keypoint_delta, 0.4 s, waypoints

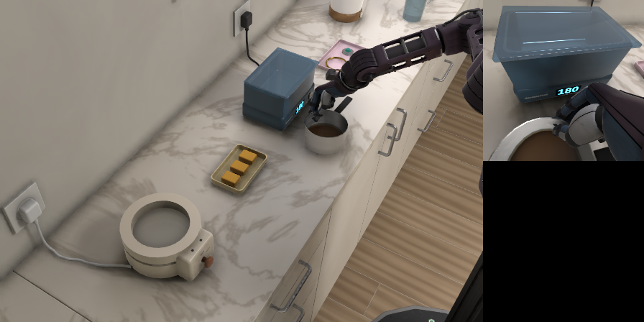R 195 977 1097, -33 84 -43, -35 31 88, 0, tips 12 33 104, 20 42 105, 4 44 104, -8 34 48, -18 34 44. Camera 1018, 0 72 69, 100 0 0

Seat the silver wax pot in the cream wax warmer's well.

R491461491498499501499499501t506532481i496485492m499484489r500501499l500501499
